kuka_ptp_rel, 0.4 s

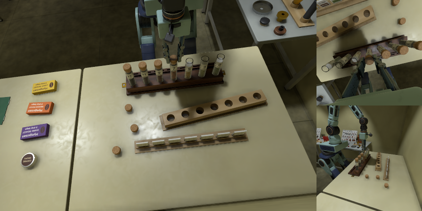R joints 2 14 -1 125 1 41 -3, 405 -17 189, 0 0 -100, 0 -100 0, 30. Torso joints 343. Base. Camera 868 -79 728, -44 -3 -90, 10 99 -8

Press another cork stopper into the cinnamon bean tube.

PTP_REL {A1 0.05, A2 1.75, A3 0.04, A4 0.58, A5 0.08, A6 -2.32, A7 -0.08}
GRIP(45.4)
